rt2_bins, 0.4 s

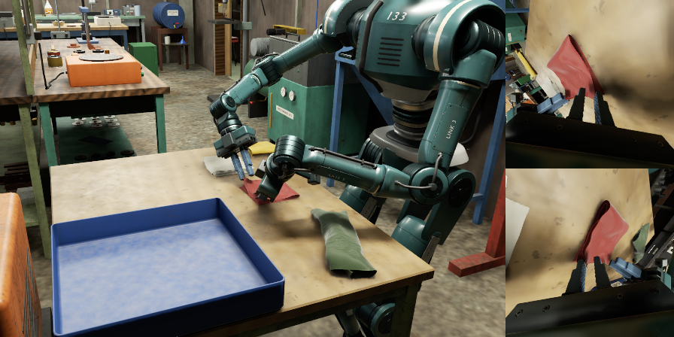R 424 -113 39, -7 67 -74, -66 52 54, 17. L 420 8 35, -7 -67 -74, 66 52 -54, 18. Base. Camera 873 958 518, -37 -85 -37, -92 40 2

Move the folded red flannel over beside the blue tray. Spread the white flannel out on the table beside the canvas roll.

0 128 111 138 128 128 128 216 128 143 137 128 128 128 214 128 128 128
